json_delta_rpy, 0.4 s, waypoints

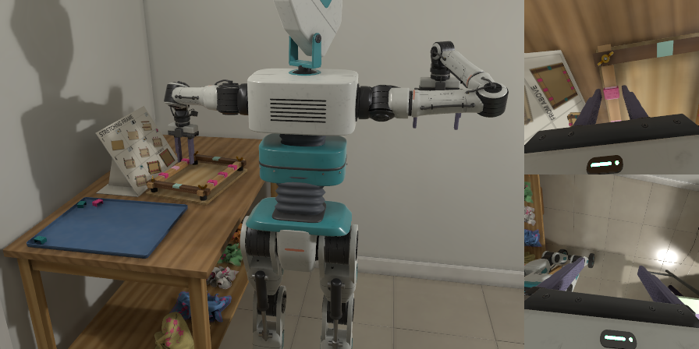R 310 -430 1077, 0 0 -100, 0 -100 0, 128. L 490 595 819, 1 1 -100, -19 -98 -1, 49. Base. Camera -1553 -242 1623, 90 22 -38, 22 -97 -3

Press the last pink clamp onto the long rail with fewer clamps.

{"right": {"position": {"x": 0.2, "y": 0.3, "z": -0.1}}, "left": {"position": {"x": -22.4, "y": 3.3, "z": 44.0}, "rotation": {"roll": 0.1, "pitch": -0.1, "yaw": 3.1}}, "base": {"forward": -0.1, "left": 0.0, "turn_left": 0.0}}
